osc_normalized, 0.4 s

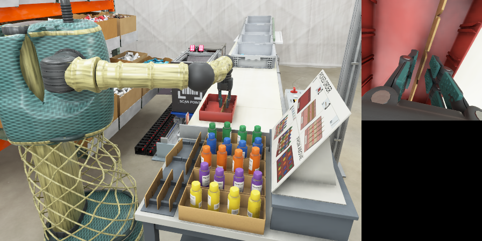R 760 231 54, 0 0 -100, 96 -27 0, 26. Base. Camera 522 -1269 631, -1 91 -41, 100 0 -2

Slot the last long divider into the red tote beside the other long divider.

[-0.014, -0.036, 0.207, 0.000, 0.000, 0.000, 0.54, 0.000, 0.000, 0.000]
